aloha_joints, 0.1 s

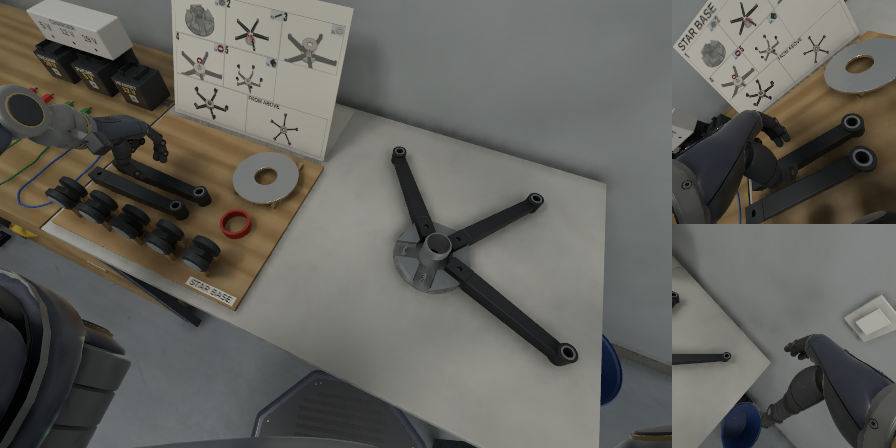R joints 75 86 -45 90 78 -98 8, 463 -426 315, 0 0 -100, 100 0 0, 96, tips 15 -12 123, 21 106 124, 4 106 125, -13 107 122, -28 104 102. L joints 85 87 -101 83 104 -44 -24, 489 452 69, 0 -1 -100, -96 27 0, 35, tips 15 -22 124, 23 -72 125, 6 -71 125, -10 -40 66, -22 -39 60. Torso joints 504. Base. Head 9 58. Camera 101 11 571, 52 8 -85, 16 -99 0
[1.484, 1.525, -1.764, 1.452, 1.811, -0.762, -0.427, 0.37, 0.015, -0.022, 0.124, 0.023, -0.072, 0.125, 0.006, -0.071, 0.125, -0.010, -0.040, 0.066, -0.022, -0.039, 0.060, 1.314, 1.506, -0.794, 1.574, 1.361, -1.708, 0.139, 1.00, 0.015, -0.012, 0.123, 0.021, 0.106, 0.124, 0.004, 0.106, 0.125, -0.013, 0.107, 0.122, -0.028, 0.104, 0.102, 0.504, 0.000, 0.000, 0.000, 0.158, 1.012]

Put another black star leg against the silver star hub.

[1.481, 1.519, -1.766, 1.443, 1.807, -0.761, -0.435, 0.37, 0.015, -0.022, 0.124, 0.023, -0.072, 0.125, 0.006, -0.071, 0.125, -0.010, -0.040, 0.066, -0.021, -0.039, 0.060, 1.314, 1.506, -0.794, 1.575, 1.361, -1.708, 0.139, 1.00, 0.015, -0.012, 0.123, 0.021, 0.106, 0.124, 0.004, 0.106, 0.125, -0.013, 0.107, 0.122, -0.028, 0.104, 0.102, 0.504, 0.000, 0.000, 0.000, 0.158, 1.012]
